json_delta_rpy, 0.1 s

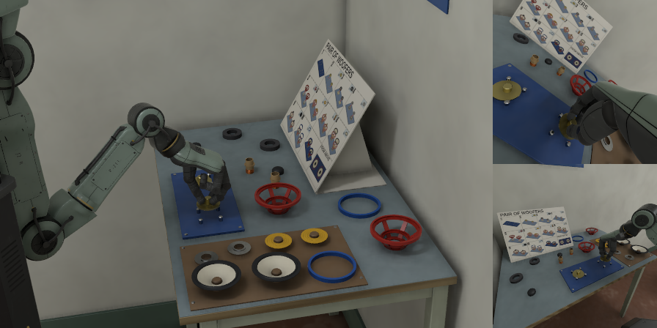R 420 -238 63, 0 0 -100, 57 -82 0, 8, tips 19 44 149, 31 70 150, 8 70 150, -14 52 68. Base. Camera -947 -1022 999, 79 39 -48, 42 -91 -5

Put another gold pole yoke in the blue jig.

{"arm": {"position": {"x": 0.4, "y": -0.4, "z": -1.2}, "grip": 0.00}}
